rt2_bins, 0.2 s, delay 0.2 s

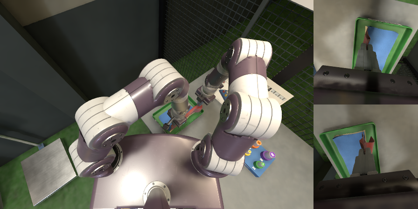R 391 -264 153, 0 0 -100, -80 -60 0, 3. L 267 -103 152, 1 0 -100, 80 59 1, 2. Base. Head 0 63. Camera 5 -2 899, 45 0 -89, 0 -100 0

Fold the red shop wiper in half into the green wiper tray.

0 135 133 117 128 128 128 246 135 133 117 128 128 128 246 128 128 128 128 128
